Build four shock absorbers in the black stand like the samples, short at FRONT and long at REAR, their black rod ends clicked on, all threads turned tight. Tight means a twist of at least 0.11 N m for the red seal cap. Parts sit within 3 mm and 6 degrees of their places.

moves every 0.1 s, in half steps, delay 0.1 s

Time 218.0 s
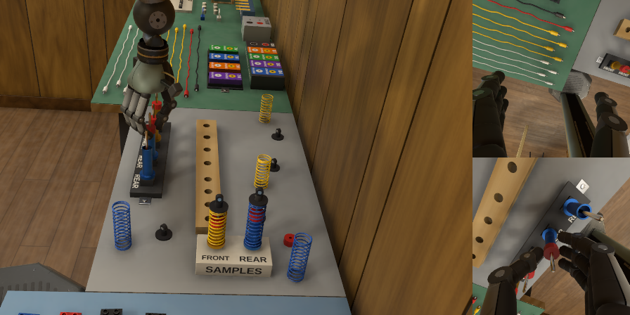C533 R467630473497600496427495432021t500480645i523518646m500519647r477517646e471516414 L447592569500600500527500404126t500576645i523426647m500426647r477426647e385502604

Rt500506498i500498499m500497498r500497499
R500500500t500512495i500495498m500493497r500495498
Rt500516493i500492497m500490496r500492497
R500500500502506500500t500514494i500494498
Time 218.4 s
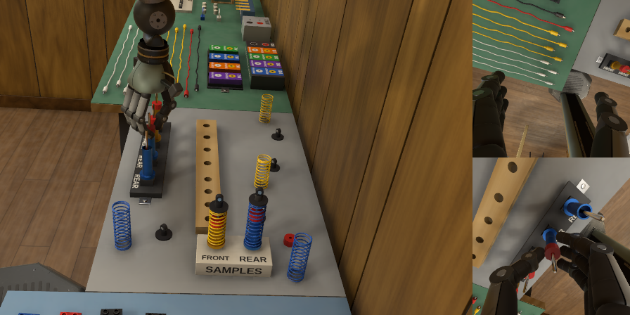C533 R467630473497600496427495432018t500483644i523515645m500520647r477513645e472516414 L447592569500600500527500404126t500576645i523426647m500426647r477426647e385502604

R500498498500542500500i500495499m500486496r500495499
R500498496500582500500t500510497
R500500496500600500500m500484495e505522478
R500500496500602498500m500483495
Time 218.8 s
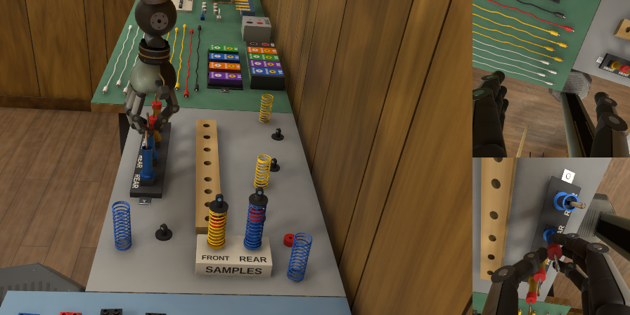C533 R467630473495600499403495476017t500487643i523509644m500521647r477507644e472519410 L447592569500600500527500404126t500576645i523426647m500426647r477426647e385502604

R498500496500604500500t500510496i500499500m500482495r500498500
R496500496500602500500e503520480
R498500496498602500500
R498500496498604500500e502514490
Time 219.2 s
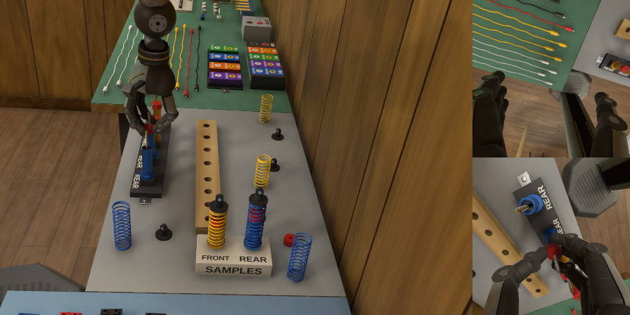C533 R467630472496600502414496550017t500486643i523508644m500521647r477506644e473524406 L447592569500600500527500404126t500576645i523426647m500426647r477426647e385502604

R496500496500602500500t500509496m500483495
R496500496500602500500t500508497m500485495r500501500
R496502496500604500500
R496500498498604500500t500507498i500501501e502510502
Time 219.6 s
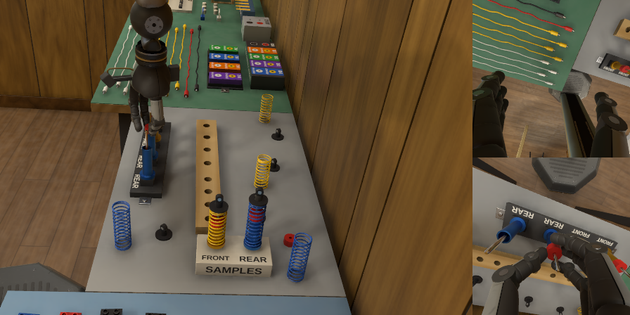C533 R467630472498600504464495593017t500486644i523508644m500521647r477506644e473526403 L447592569500600500527500404126t500576645i523426647m500426647r477426647e385502604

R494500498498602500500m500485496r500501501
R496500500500598500500m500484496
R496502500500584500500t500507497m500487496
R498502498500562500500t500506498i500501501m500488497r500501501
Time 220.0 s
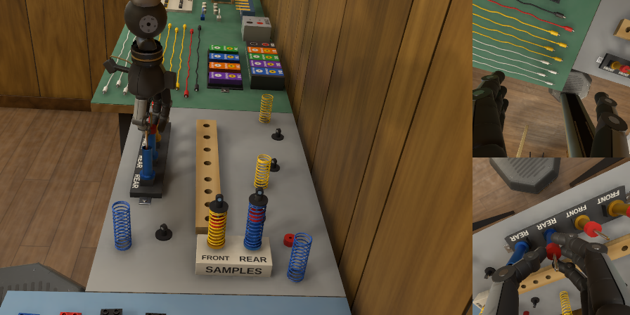C533 R466630472501600504536495593017t500485644i523509645m500520648r477507645e473529402 L447592569500600500527500404126t500576645i523426647m500426647r477426647e385502604

R498502498500536500500t500504499i500502501m500489497r500502501e500500508
Rt500503499i500502501m500490497r500503501
Rt500502499i500502500m500491497
Rt500501499i500503500r500503500
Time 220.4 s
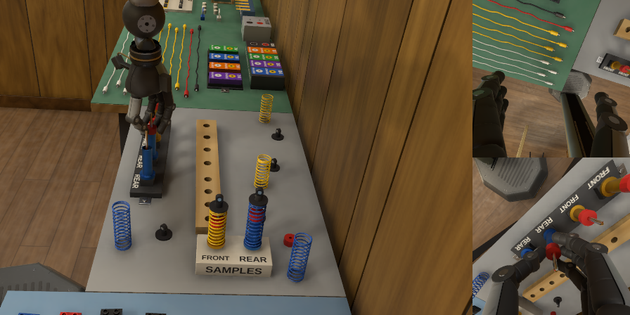C533 R466630472503600504557495582018t500484645i523511646m500520647r477510646e474530403 L447592569500600500527500404126t500576645i523426647m500426647r477426647e384502604

Ri500502500m500494498r500501500
Rt500501500i500499500m500499500
Rt500501500m500501501r500499500
Ri500499500m500501500
Rt500499500i500501500m500501500r500501500
Ri500502500m500501500
Rt500497500i500504500m500503500r500504500
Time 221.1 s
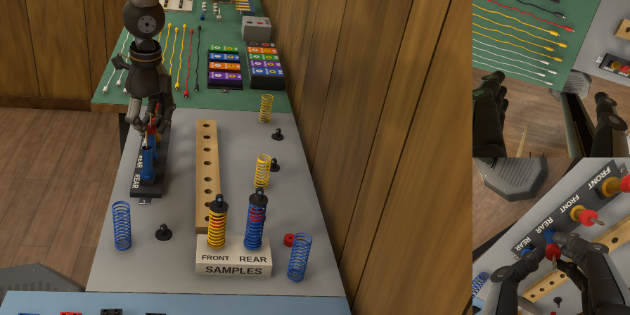C533 R466630472502600504556495583022t500482645i523512645m500522648r477511646e474530403 L447592569500600500527500404126t500576645i523426647m500426647r477426647e384502604

R498498498t500493500i500509501m500507500r500509501
R498494498t500490500i500512501m500508499r500513501
R498480498t500489500i500514501m500509499r500515501
R500460498t500489500i500513500m500508499r500514500
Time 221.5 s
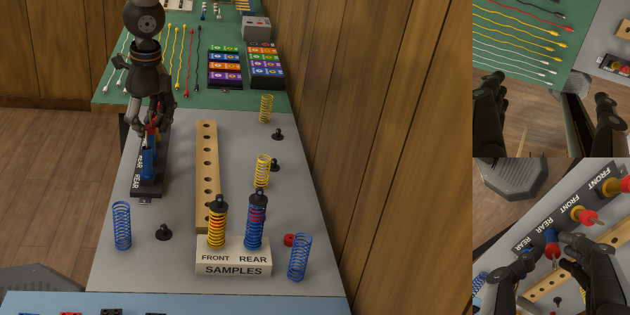C533 R466629472502600504556495583035t500475645i523521646m500528647r477520646e474529403 L447592569500600500527500404126t500576645i523426647m500426647r477426647e384502604

R502434496i500509500m500505500
R510416490500498500500m500502500e477432483
R539418468498496500500m500499500e468426467
R570430447498494500500
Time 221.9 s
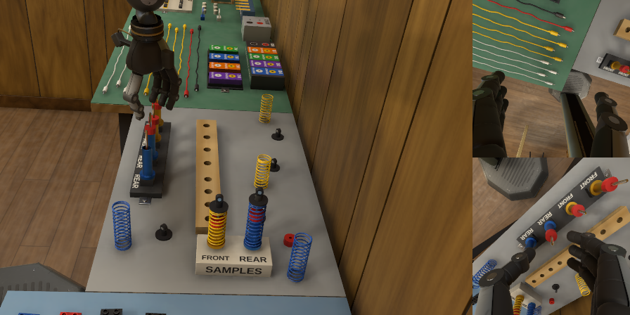C533 R470613469503600504555496584049t500467645i523531646m500533647r477532646e469516398 L447592569500600500527500404126t500576645i523426647m500426647r477426647e385502604

R587448432500492500500e469476437
R595460426500490500500e468470449
R599470425500488500500e474478463
R597478426500488500500e485494473
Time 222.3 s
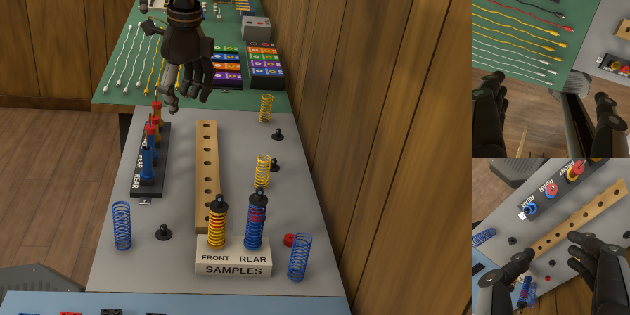C533 R490603454502600504549495587049t500466645i523532646m500533647r477532646e462511386 L447592568500600500527500404126t500576645i523426647m500426647r477426647e385502604

R597490424498488498500e493504480
R597500426498488498500e500508494
R597512426500486498500e508518502
R595526428500486498500e516526509
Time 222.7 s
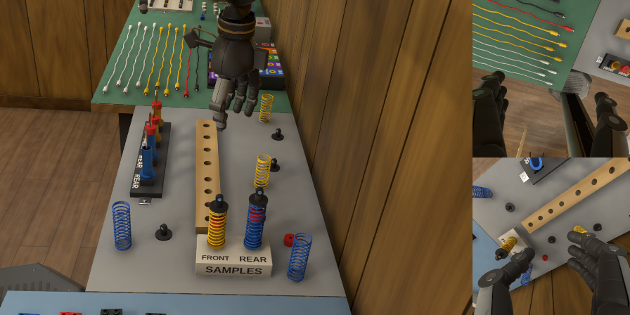C533 R509603440501600504542496591049t500466645i523532646m500533647r477532646e461512383 L447592568500600500527500404126t500576645i523426647m500426647r477426647e385502604

R589544430500488498500
R581562436498488498500
R568580447498488498500e531556527
R558594455500488498500e533576525
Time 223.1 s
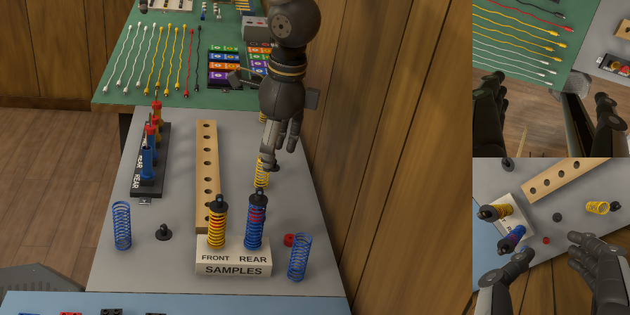C533 R528613425501600504533496594049t500466645i523532646m500533647r477532646e465518385 L447592568500600500527500404126t500576645i523426647m500426647r477426647e384502604

R541602468500490498500e529584521
R523598481500492498500e523578521
R510586490500494498500
R504568496500496498500
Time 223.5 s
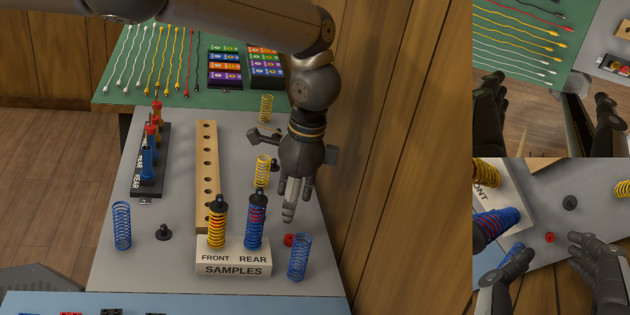C533 R536637418500600504526496597049t500466645i523532646m500533647r477532646e471537390 L447592568500600500527500404126t500576645i523426647m500426647r477426647e384502604

R500548500
R498532500500498498500
R498516500
hold
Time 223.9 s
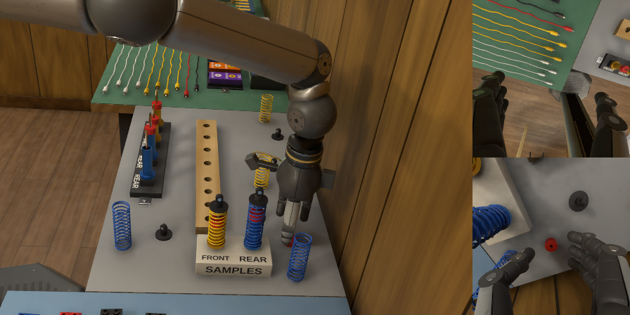C533 R537645418501600504524496597049t500466645i523532646m500533647r477532646e472542391 L447592568500600500527500404126t500576645i523426647m500426647r477426647e384502604

hold
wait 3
R496496500
hold
hold
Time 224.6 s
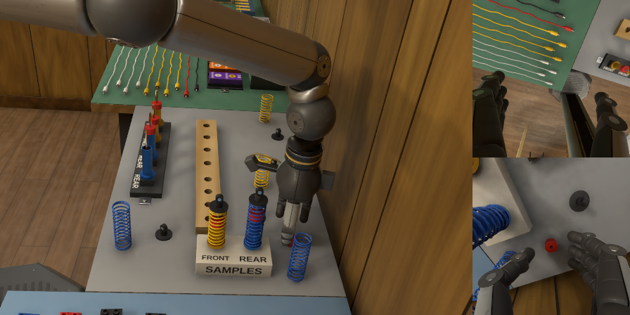C533 R537645418501600504524496597049t500466645i523532646m500533647r477532646e472542391 L447592568500600500527500404126t500576645i523426647m500426647r477426647e384502604

hold
R498508502t500504500i500497500m500496500r500497500
R498520502t500505500i500495500m500495500r500495500
R496526502t500505500m500495500
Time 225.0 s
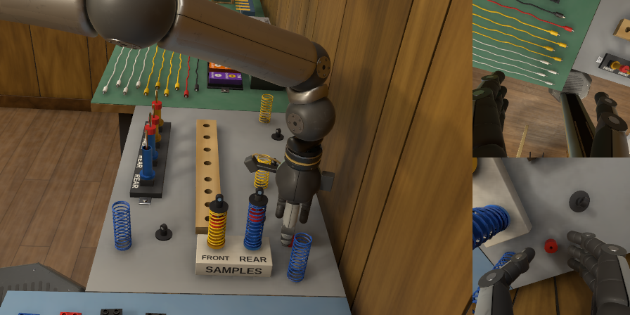C533 R537646419501600504524496597046t500467645i523531646m500531647r477531646e472542391 L447592568500600500527500404126t500576645i523426647m500426647r477426647e384502604

R498524500t500506500i500495500m500495500r500495500
R498518500500500500500t500506500i500495500m500495500r500495500
R496512500t500506500m500495500
R496508500t500506500i500496500m500495500r500496500
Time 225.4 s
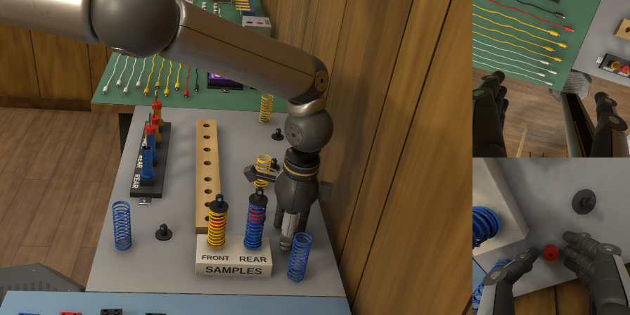C533 R537652419501600504524496597032t500474645i523524646m500524647r477524646e473546393 L447592568500600500527500404126t500576645i523426647m500426647r477426647e384502604

Rt500506500i500496500m500495500r500496500
Ri500496500m500495500r500496500
Rt500506500i500496500m500495500r500496500
Rt500506500i500496500m500495500r500496500
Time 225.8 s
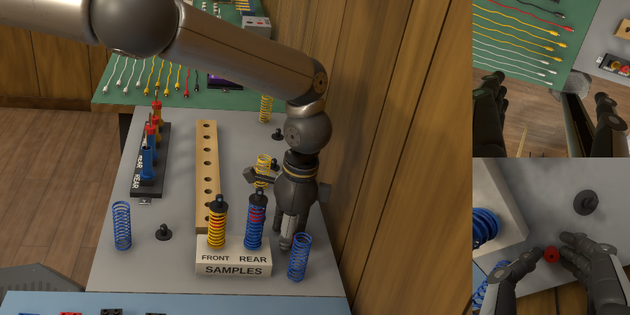C533 R537652418501600504524496597023t500479645i523520646m500519647r477520646e473546393 L447592568500600500527500404126t500576645i523426647m500426647r477426647e385502604

R498502502t500506500i500496500m500495500r500496500
Rt500506499i500496500m500495499r500496500
Rt500501499i500496500m500499499r500496500
Ri500496500r500496500
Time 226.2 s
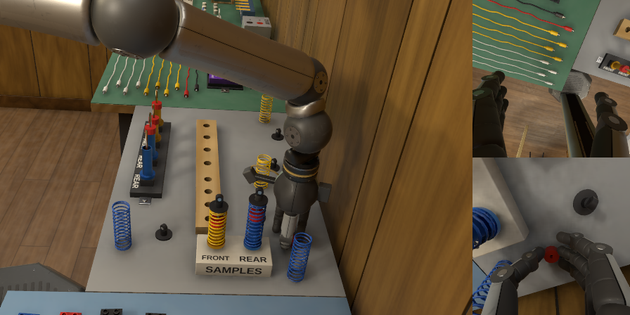C533 R537652419501600504524496597017t500482645i523516646m500516647r477516646e473546393 L447592568500600500527500404126t500576645i523426647m500426647r477426647e385502604

R498500502i500496500r500496500
R498486500502496500500i500496500r500496500
R496468500502490500500t500500501i500496500m500500501r500496500
R488446503500472500500i500495500r500495500e497474488
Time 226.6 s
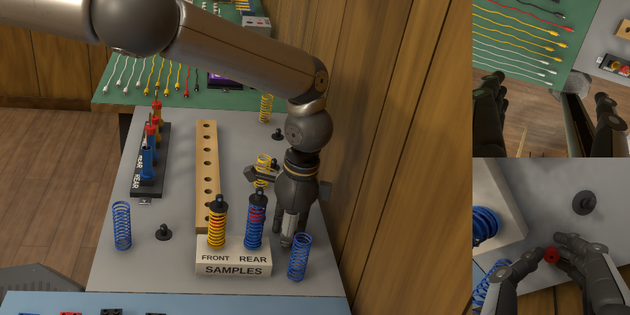C533 R537649419501600504521496598018t500481645i523511646m500517646r477511647e472544392 L447592568500600500527500404126t500576645i523426647m500426647r477426647e384502604

R478432509500450500500r500495500
R465426514500428500500t500500499i500495500m500500499r500495500
R451428520500414500500t500503499i500501500m500498499r500499500
R445436523500406500500t500507497i500499499m500496498r500498498
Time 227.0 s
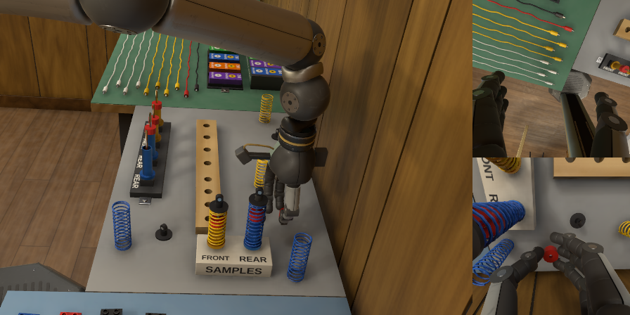C533 R530634422499600504472496596018t500481645i523507647m500516647r477508647e469534386 L447592568500600500527500404126t500576645i523426647m500426647r477426647e384502605

R441444525500402500500t500511496i500497498m500494498r500496497e487462487
R441456525500404502500t500513495i500495498m500493498r500494497
R443462525500404502500m500493498
R443466525500402500500m500492498
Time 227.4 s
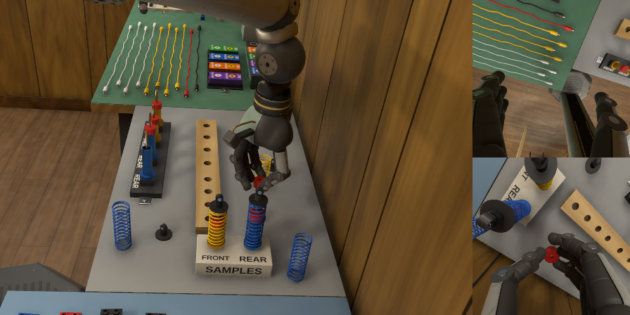C533 R518624427496600502415496552014t500484644i523504645m500516647r477508646e466526383 L447592568500600500527500404126t500576645i523426647m500426647r477426647e384502604

R441468525500404500500t500509497
R439472525500404500500m500491497e490464502
R439474525500404502500e490464506
R439476527500404502500e490468506
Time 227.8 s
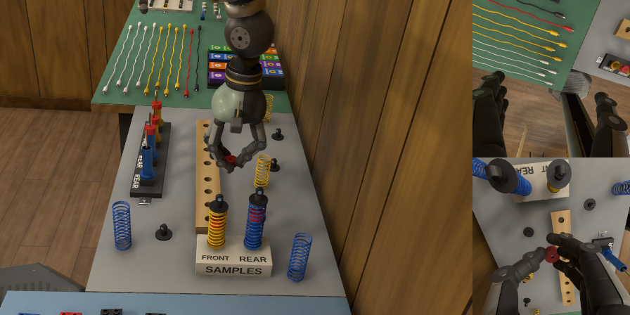C533 R507619432496600499400496491014t500484644i523503644m500516647r477508646e464520382 L447592568500600500527500404126t500576645i523426647m500426647r477426647e385502604

R439478527500404500500e490470506
R435478529502402500500e490470506
R431480529502402502500
R427482529500404502500
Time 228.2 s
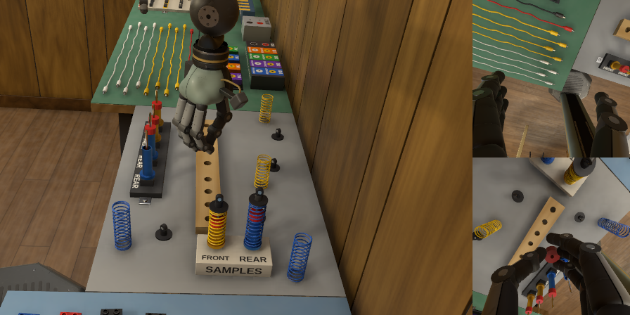C533 R491614439498600497439496421014t500484644i523503644m500516647r477508646e460511382 L447592568500600500527500404126t500576645i523426647m500426647r477426647e384502604

R425484529500406500500e500494508
R427488531500414500500e504500506
R427494529500424502500e505494512
R439500525500440500500t500508497i500501500m500492497r500495498e505492518
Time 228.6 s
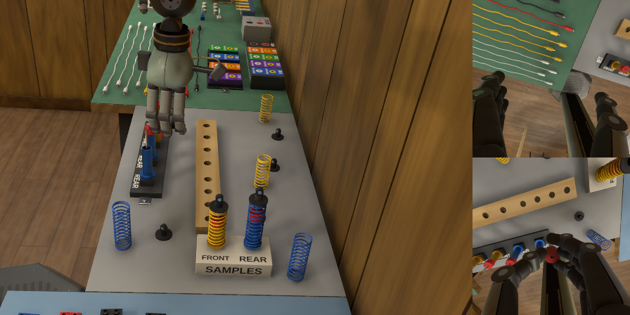C533 R476612446500600495499495400014t500484644i523503644m500516647r477508646e460509384 L447592568500600500527500404126t500576645i523426647m500426647r477426647e385502604

R451504520502458500500t500506498e505494516
R467510514502472502500i500502501m500493498r500496499e505496514
R482512505500484502500e506502510
R492508500500492500500
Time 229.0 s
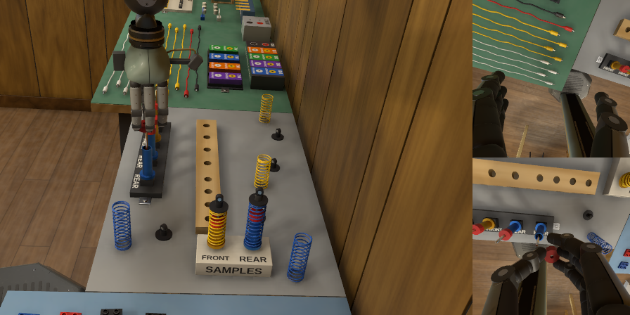C533 R469614449501600496523495403014t500484645i523504645m500516647r477509647e461508387 L447592569500600500527500404126t500576645i523426647m500426647r477426647e385502604

R496502500
hold
hold
R498504506
R499508514498500500500
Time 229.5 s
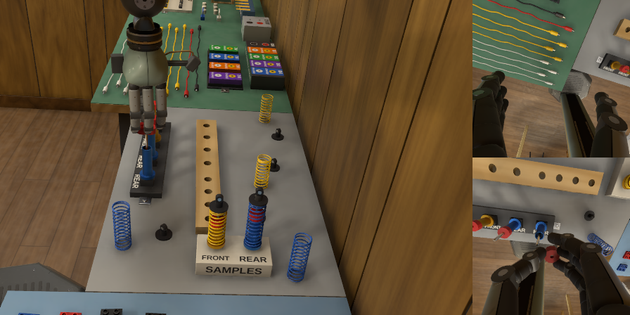C533 R468615450501600496524496403014t500484645i523504645m500516647r477509647e462509388 L447592568500600500527500404126t500576645i523426647m500426647r477426647e385502604

R499508518496500500500
R499508520494500498500
R499510518
R499510516498500498500
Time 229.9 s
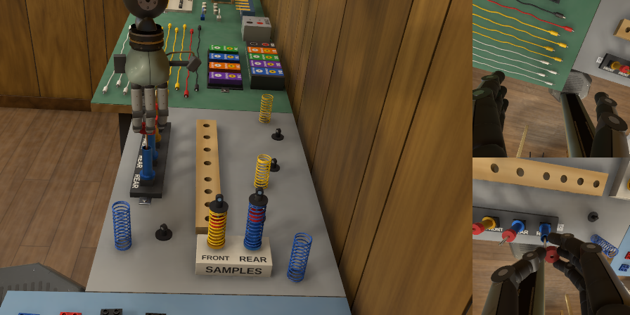C533 R469617454502600492524492403014t500484645i523504645m500516647r477509647e464509394 L447592569500600500527500404126t500576645i523426647m500426647r477426647e385502604

R498508510498500500500
R498508504
R498508502
R498508500
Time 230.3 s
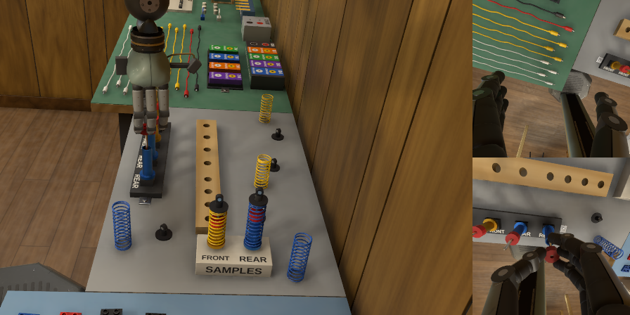C533 R469619456502600491524491403014t500484645i523504645m500516647r477509647e466510399 L447592569500600500527500404126t500576645i523426647m500426647r477426647e385502604

R498508498
R498508496
R498508496t500507497i500500499m500492497
Rt500508497i500499499m500491497r500495498
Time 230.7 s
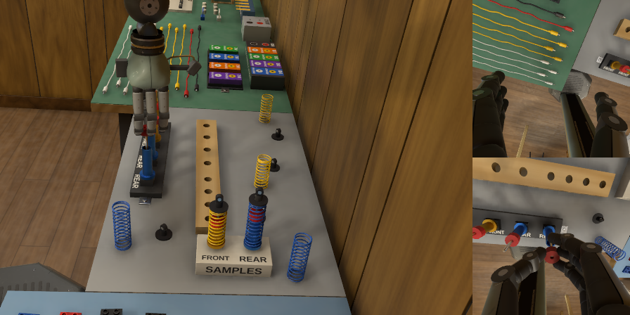C533 R469620456502600491524491403014t500484644i523504645m500515646r477508646e467511399 L446592569500600500527500404126t500576645i523426647m500426647r477426647e385502604

Rt500509497i500498499
hold
R498504498
R498498496
R498490496
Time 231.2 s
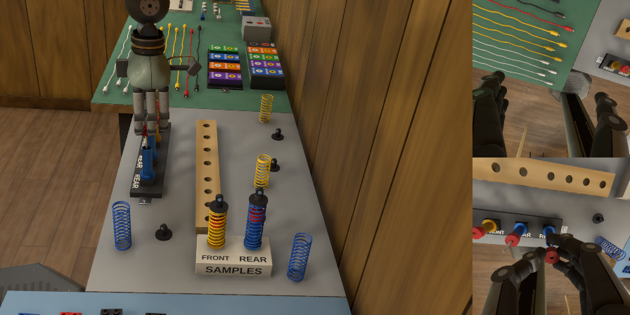C533 R469620456502600491524491403013t500484644i523503644m500515646r477508646e467511399 L447592569500600500527500404126t500576645i523426647m500426647r477426647e385502604

R498482496
R498476498t500506498i500502501m500493497r500497499
R498478500
R498482498
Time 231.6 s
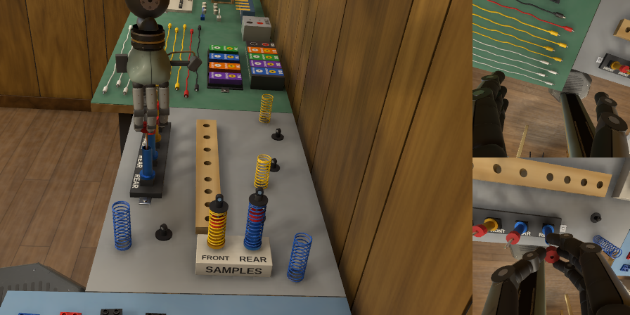C533 R469617456502600491524491403014t500484645i523503644m500515646r477508646e466509398 L447592569500600500527500404126t500576645i523426647m500426647r477426647e385502604

R498490490
R497496480
R497498476
R497498476
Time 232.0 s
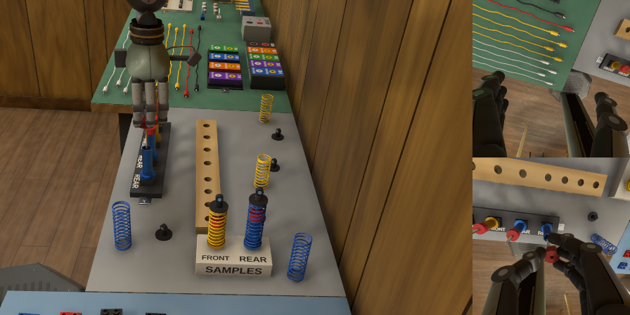C533 R469614454502600491524491403014t500484645i523504645m500515646r477508647e464508395 L447592569500600500527500404126t500576645i523426647m500426647r477426647e385502604

R497500478
R497500482
hold
R498498496
